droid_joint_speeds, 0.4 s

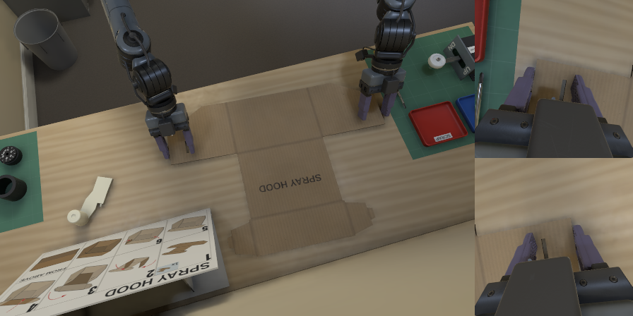R joints -3 14 -9 87 -10 -49 29, 511 -257 27, 53 2 -85, -8 -99 -7, 58. L joints 4 14 -3 78 -23 -46 26, 547 280 27, 52 -10 -85, -6 -100 8, 58. Torso joints 786. Base. Camera 841 -182 819, -32 8 -94, 27 96 -1

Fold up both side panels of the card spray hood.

[-0.04, -0.03, 0.07, 0.36, -0.11, -0.32, 0.06, 0.39, -0.05, -0.04, 0.11, 0.37, -0.21, -0.31, 0.15, 0.39, 0.000, 0.000, 0.000, 0.000]
